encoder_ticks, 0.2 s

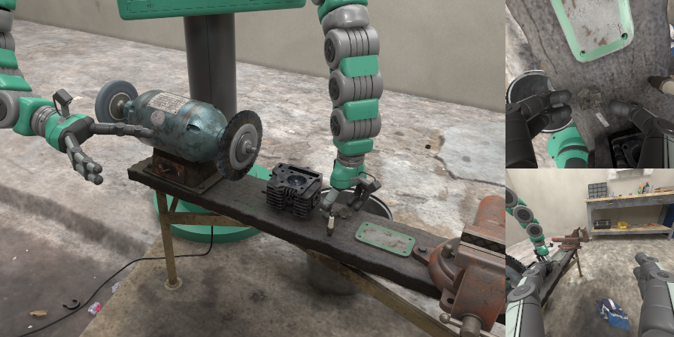R joints 10 28 24 17 69 28 -64, 714 -327 686, 63 75 -18, 76 -65 -2, 126, tips 0 -75 146, 12 74 147, -12 74 147. L joints -13 32 5 11 0 14 111, 722 144 438, -1 2 -100, 29 -96 -2, 47, tips 0 33 129, 12 -31 130, -12 -31 131. Camera 1404 -304 1059, -81 26 -53, 31 95 0
2158,2372,2320,2242,2829,2370,1319,126,0,-75,146,12,74,147,-12,74,147,1896,2413,2103,2169,2046,2207,3308,47,0,33,129,12,-31,130,-12,-31,131

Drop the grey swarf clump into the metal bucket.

2158,2372,2320,2242,2829,2370,1320,126,0,-75,146,12,74,147,-12,74,147,1897,2418,2102,2164,2050,2207,3306,47,0,32,129,12,-31,130,-12,-31,131
